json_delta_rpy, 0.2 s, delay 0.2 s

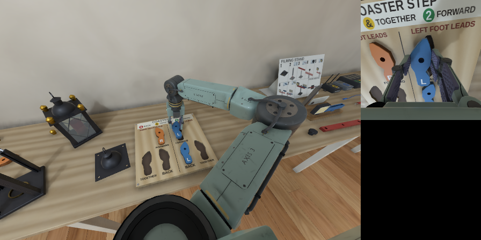R 693 -122 64, 0 1 -100, -12 -99 -1, 43. Base. Camera 234 -22 571, 68 -19 -71, -27 -96 0

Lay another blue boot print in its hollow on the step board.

{"arm": {"position": {"x": -0.1, "y": -0.3, "z": -9.7}, "grip": 0.28}}
